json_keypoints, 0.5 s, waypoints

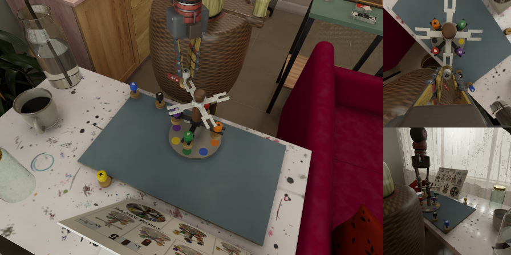R 283 83 209, 0 0 -100, 80 -60 0, 24. Camera 783 330 680, -55 -23 -80, -45 89 5
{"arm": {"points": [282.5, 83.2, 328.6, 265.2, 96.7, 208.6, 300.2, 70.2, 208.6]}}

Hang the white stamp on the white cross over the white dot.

{"arm": {"points": [305.0, 106.8, 327.5, 289.6, 119.0, 207.5, 320.9, 95.2, 207.5]}}
